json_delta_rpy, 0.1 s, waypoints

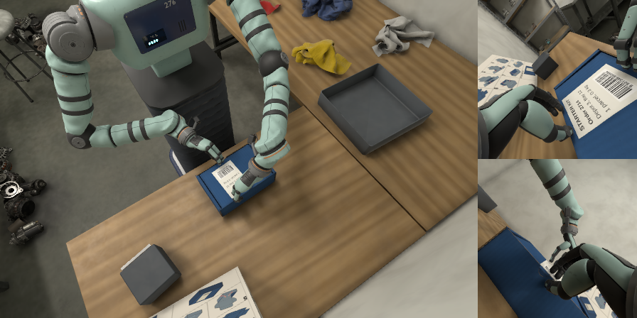R 391 -46 918, 66 21 -72, 69 22 69, 11, tips 13 27 103, 18 52 105, 4 51 104. L 533 -36 931, -2 0 -100, -19 98 0, 29, tips 13 -18 105, 18 -59 105, 3 -60 105. Base. Camera 791 -159 1710, -41 19 -89, 53 84 -6

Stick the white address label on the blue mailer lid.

{"right": {"position": {"x": -17.6, "y": -1.6, "z": 3.0}, "rotation": {"roll": -0.2, "pitch": 1.4, "yaw": -1.2}, "grip": 0.20, "thumb": {"thumb_x": -1.0, "thumb_y": -2.4, "thumb_z": 1.3}, "index": {"index_x": 0.0, "index_y": 1.9, "index_z": 1.0}, "middle": {"middle_x": 0.0, "middle_y": 3.4, "middle_z": 1.0}}, "left": {"position": {"x": -11.4, "y": -3.5, "z": 2.4}, "rotation": {"roll": 0.0, "pitch": 0.1, "yaw": -1.9}, "thumb": {"thumb_x": -0.2, "thumb_y": -0.2, "thumb_z": 0.0}, "index": {"index_x": -0.5, "index_y": -0.7, "index_z": 0.0}, "middle": {"middle_x": 0.0, "middle_y": -0.1, "middle_z": 0.0}}, "base": {"forward": 0.0, "left": -0.1, "turn_left": 0.0}}
